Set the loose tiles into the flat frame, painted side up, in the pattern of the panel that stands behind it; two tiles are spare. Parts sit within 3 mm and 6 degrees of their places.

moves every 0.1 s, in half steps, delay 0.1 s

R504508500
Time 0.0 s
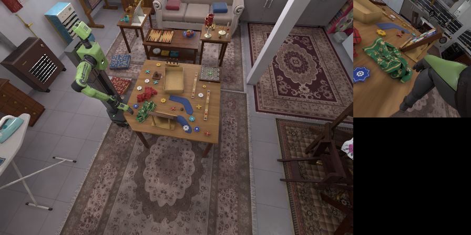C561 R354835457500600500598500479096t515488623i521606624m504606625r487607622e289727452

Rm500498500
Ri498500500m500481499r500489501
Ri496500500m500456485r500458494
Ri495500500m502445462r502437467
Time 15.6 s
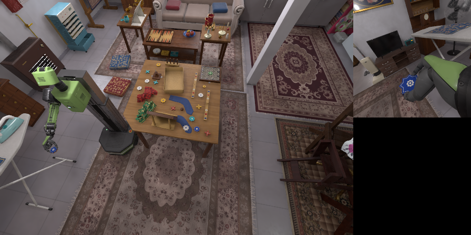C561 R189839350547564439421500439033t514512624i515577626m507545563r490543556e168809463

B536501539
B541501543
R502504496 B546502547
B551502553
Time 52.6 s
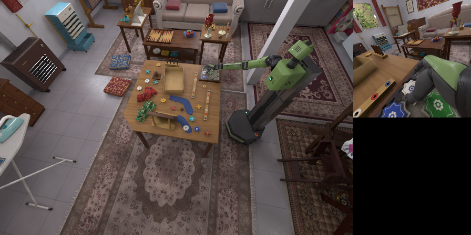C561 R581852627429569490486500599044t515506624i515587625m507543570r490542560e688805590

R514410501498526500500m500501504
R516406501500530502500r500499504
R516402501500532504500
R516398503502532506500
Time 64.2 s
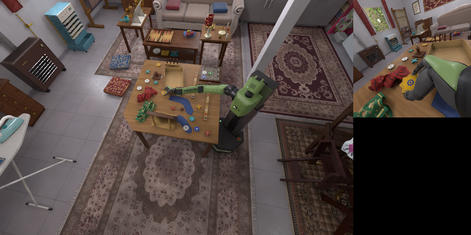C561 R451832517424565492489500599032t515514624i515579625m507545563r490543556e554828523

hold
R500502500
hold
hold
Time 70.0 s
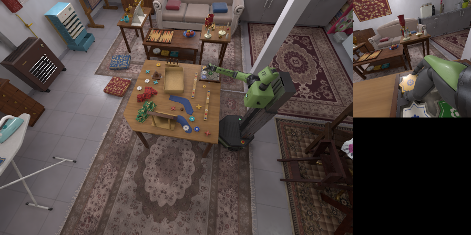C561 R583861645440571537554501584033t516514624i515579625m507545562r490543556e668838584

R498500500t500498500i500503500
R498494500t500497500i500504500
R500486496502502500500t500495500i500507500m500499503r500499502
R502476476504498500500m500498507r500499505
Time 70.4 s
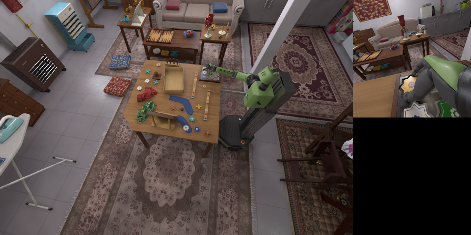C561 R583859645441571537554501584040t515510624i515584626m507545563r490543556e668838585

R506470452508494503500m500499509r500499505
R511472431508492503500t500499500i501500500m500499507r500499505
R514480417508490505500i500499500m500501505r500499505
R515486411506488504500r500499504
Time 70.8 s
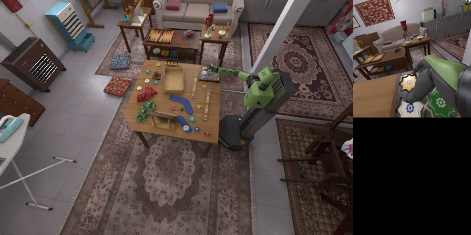C561 R586853632437568538549497587043t515507624i515586625m507543572r490541563e676837587

R515488409504486504500r500499503
R515490407502484504500r500499502
R515490407500484504500m500500501
R513490407498484502500
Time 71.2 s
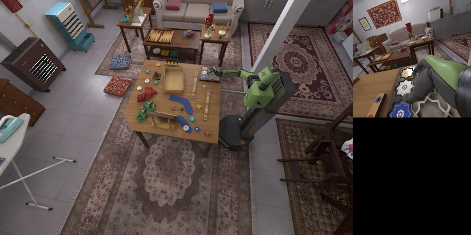C561 R590849613431565532540497592043t515507624i515586625m507544574r490540566e683835588

R513490409496484502500
R512492421496486502500
R509494438498488502500
R503498464498492502500
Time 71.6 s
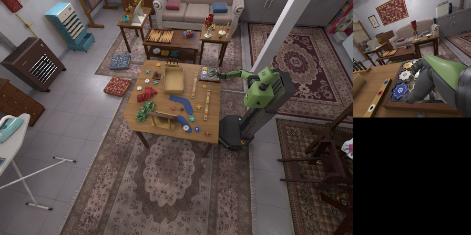C561 R593846596427565523530499595043t515507624i515586625m507544574r490540566e686837587

hold
hold
hold
hold
hold
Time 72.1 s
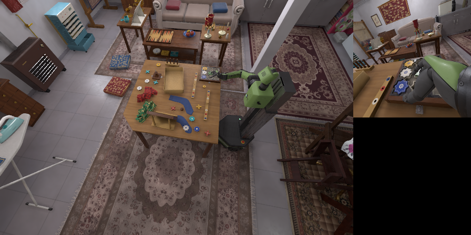C561 R593846595427564522529500596043t515507624i515586625m507544574r490540566e686837587

R498504496
R500504496
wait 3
B501500502
B502500509
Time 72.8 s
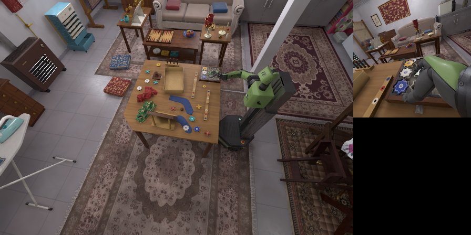C561 R593846594427564522529500596043t515507624i515586625m507544574r490540566e686837587

B504500520
R496506498 B507500532
B510500542
R494504496 B512501550
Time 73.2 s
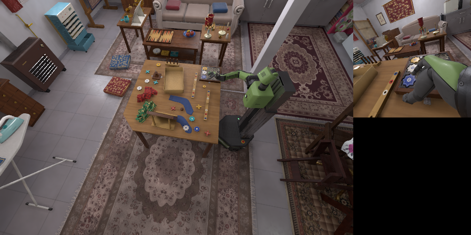C561 R580846585425564515520500598043t515507624i515586625m507544574r490540566e673837586

B514501558
B515501564
B516501570
R498504496 B518501575
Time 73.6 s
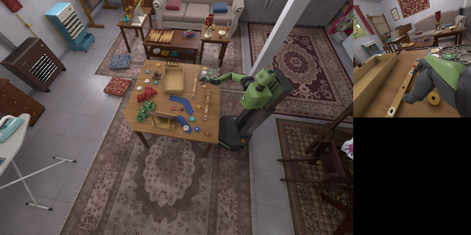C561 R554846561423564501501500600043t515507624i515586625m507544574r490540566e646838579

B519501578
B519501580
B519502581
B518502580
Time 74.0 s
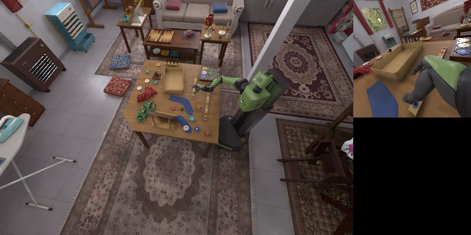C561 R529846524426564482477500597043t515507624i515586625m507544574r490540566e613838563

B518501576
B517501571
B516501567
B514501561
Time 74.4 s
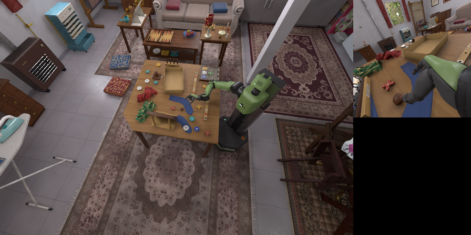C561 R514846486431564467457500590043t515507624i515586625m507544574r490540566e588838542

B512501553
R502504498 B510501545
B508501535
R502504498 B506501525
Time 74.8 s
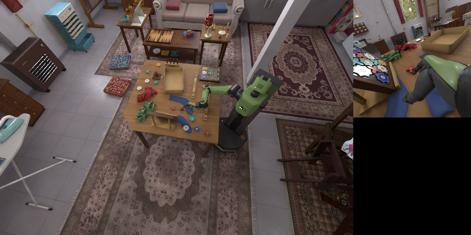C561 R510846462436564458446500584043t515507624i515586625m507544574r490540566e577838530

B503501514
R502504500
hold
hold
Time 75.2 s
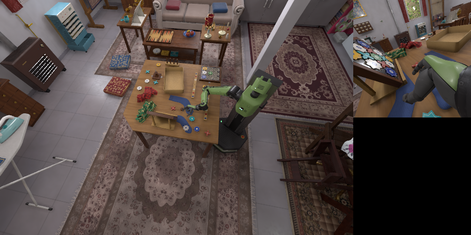C561 R509846456437564456443500582043t515507624i515586625m507544574r490540566e573837524

hold
R489508511502508500500t499498500i500503500 B500500500
R478512530502518498500
R468514546504526498500t500498500
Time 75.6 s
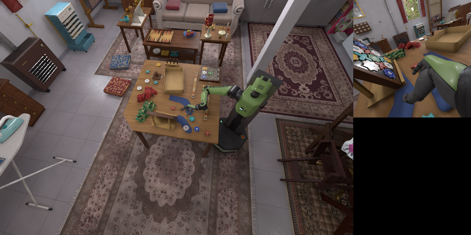C561 R507847460435565461448500585045t515506624i515588626m507544574r490540566e572837525

R464512553504530498500
R462510557504534498500
R461510559504534498500
R459512561504534496500
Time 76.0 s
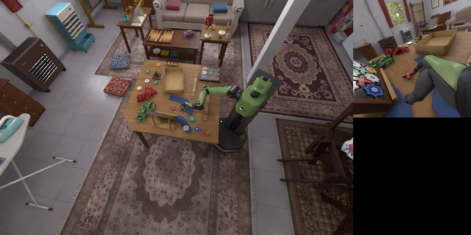C561 R498849473429567479469498595047t515505624i515589625m507544574r490540566e570835524

R457514561504534496500
R456520557502532494500
R456526549501528492500
R465530531496520494500
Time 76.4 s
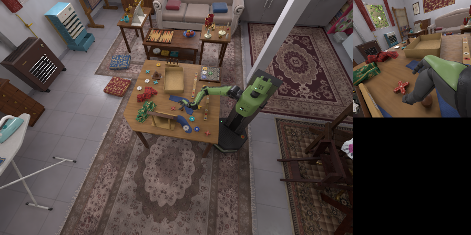C561 R489853486429571496492497600047t515505624i515589625m507544574r490540566e568836520

R477530516494512496500
R490520505496506496500
hold
R500502498500500500500
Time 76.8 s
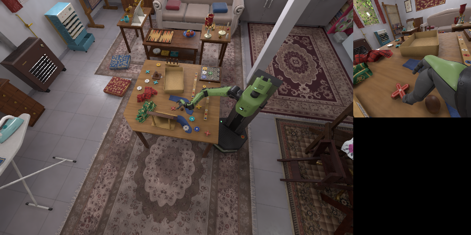C561 R486857488431573499498500600047t515505624i515589625m507544574r490540566e567837517

hold
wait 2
R498500498
hold
hold
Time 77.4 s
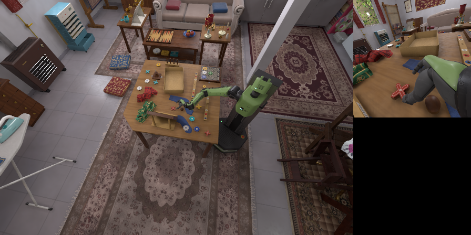C561 R485857488431573499498500600047t515505624i515589625m507544574r490540566e567837517

hold
R478512494500490500500t500505500i500496500
R457522491500480500500
R453534490500476500500i500496500
R459538491500478502500t500504500i500496500
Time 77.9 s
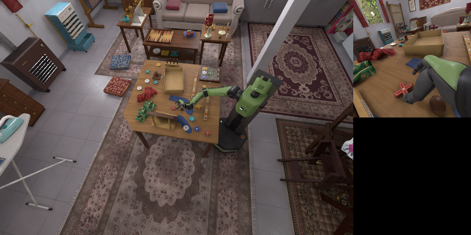C561 R481859488431573494491500600042t515508624i515586625m507544574r490540566e567837517

R475536492500482500500t500504500i500495500
R488530495500488500500t500504500
R496522496t500503500i500495500
Rt500503500i500495500
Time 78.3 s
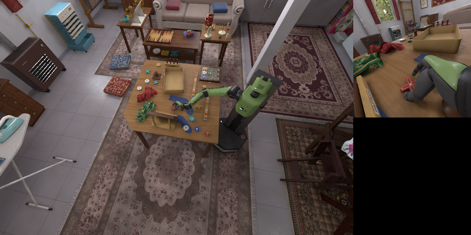C561 R475866486433572485478499598034t515513624i515580626m507544574r490540566e568839517

Rt500503500i500495500
R500506498t500504500i500495500
Rt500504500i500494500
Rt500504500i500494500
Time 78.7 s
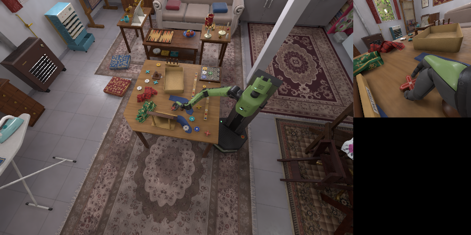C561 R475867486433572485478500597027t515517624i515574626m507544574r490540566e569839517

R498502496t500504500i500494500
Rt500504500i500494500
Rt500504500i500494500
Rt500505500i501494500
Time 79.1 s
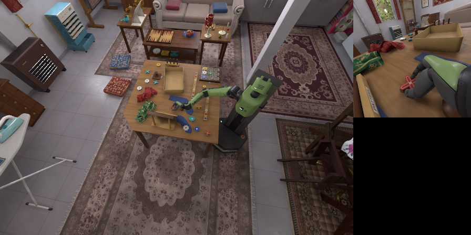C561 R475867486433572485478500597020t515521624i515567626m507544574r490540566e568839517

Rt500505500i501494500
Rt500503499i501495498
Rt500510498i501489497m500500498r500500498
Rt501516496i502484494m500500497r500500497
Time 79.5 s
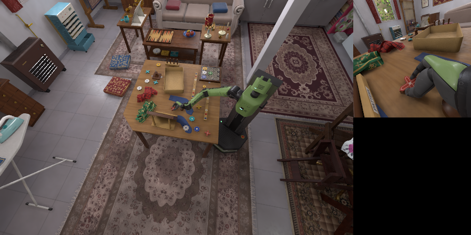C561 R475867486433572485478500597017t515522625i516564626m507544574r490540566e568839517

Rt501518495i502484494
Rt502519495i503483494m500500497r500500497
Rm500500497r500500497
R500494498m500500497
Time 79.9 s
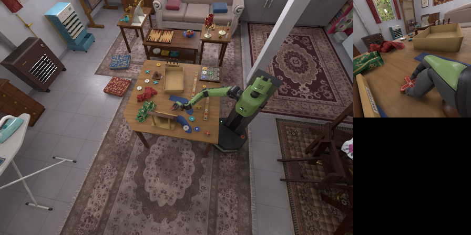C561 R475867486433572485478500597014t515524624i515563625m507544571r490540562e568839517

R500480496502500502500t501517496m500500497r500500497
R505456490506498506500
R513438485507496509500m500500497r500501497
R530428472507494509500
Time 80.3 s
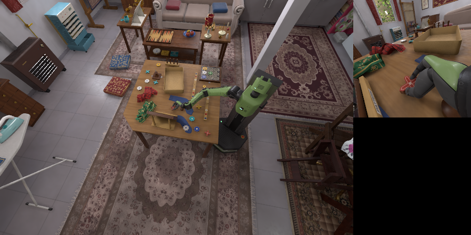C561 R475862486431571486477498597014t515524624i516563625m507544568r490540559e568837518

R543424459505492508500t502518496m500500497r500501498
R554430450501490508500
R562438445500488506500t503518496m500501498r500501499
R567450439498484504500
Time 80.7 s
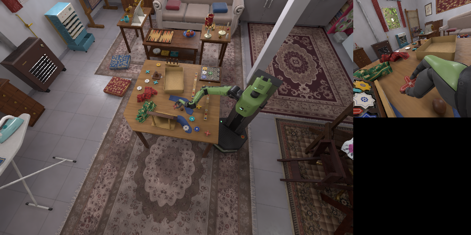C561 R486844477428567483471492595014t515524624i516563625m507544564r490541557e566832521

R569460435496480502500
R573472433494478502500m500500499r500501499
R573484435492478499500
R558510446490478497500
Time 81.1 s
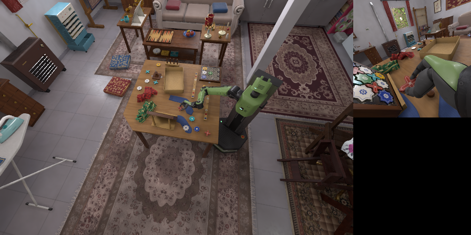C561 R499836465429565473459494591015t516524624i516563625m507545563r490542556e566834519

R541530461492482497500
R522528480496490498500
hold
hold
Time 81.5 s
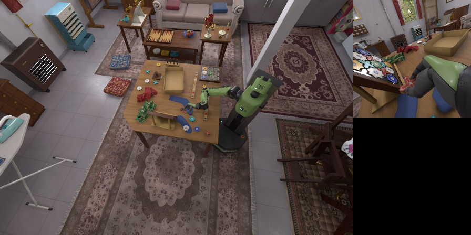C561 R509839457434565461448500586015t516524624i516563625m507545563r490543555e570839519

hold
hold
hold
R500502496
R500494496e498492496
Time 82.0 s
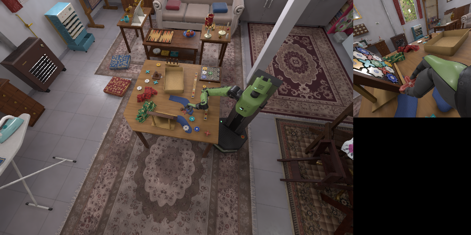C561 R509839457435565461448500586015t516524624i516563625m507545563r490543555e570839519

R502486498e498482498
R502476498e498472498
R502468498500500500500e498466496
R500460496e496460496
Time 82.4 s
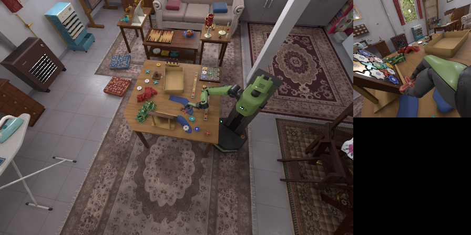C561 R509833457435565461448500586015t516524624i516563625m507545563r490543555e570834519

R500452498e494456494
R500448498e495454492
R500452498e494454494
R502456498e496456496
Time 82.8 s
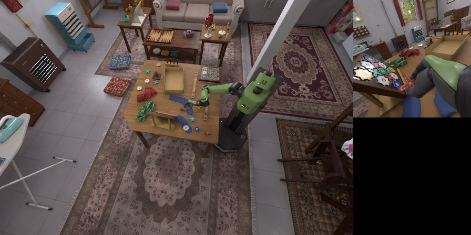C561 R509822456434565461448500586015t516524624i516563625m507545563r490543555e569824518

R502458500e498456498
R500456500e496454496
R500456498e496456496
R500458498e496456496
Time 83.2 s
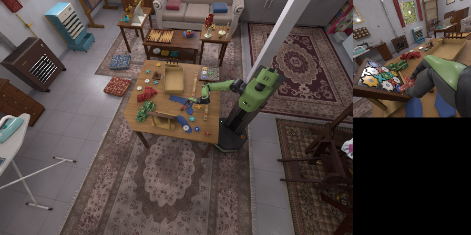C561 R509813456434565461449499586015t516524624i516563625m507545563r490543555e569816518

R500458498e498456498
R500458498e498454498
R502458498e498456496
R502458498e498456496
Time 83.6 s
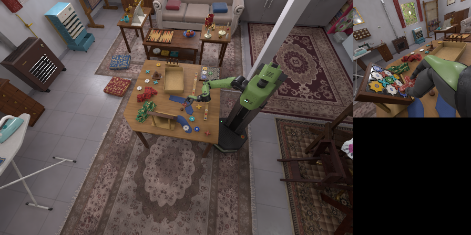C561 R509802456434565461448500586015t516524624i516563625m507545563r490543555e569804518

R500456498e498454498
R500454498e496454496
R500456500e496454498
R502458498i502484495e498456498
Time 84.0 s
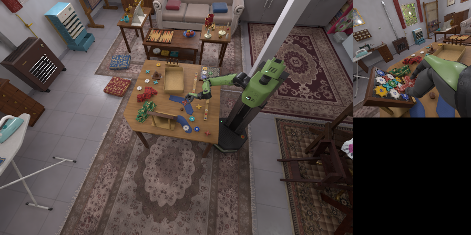C561 R509792456434565461448500586015t516524624i516563625m507545563r490543555e569794518

R502458498e498456498
R500456498e496456496
R500456498e496454496
R500458498e496456496
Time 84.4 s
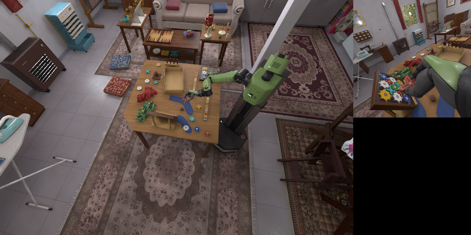C561 R509783456434565461448500586014t516525624i515564625m507545563r490543555e569786518

R502460498e498456498
R502466498e500456500
R500474498e502462502
R500482498e500476500
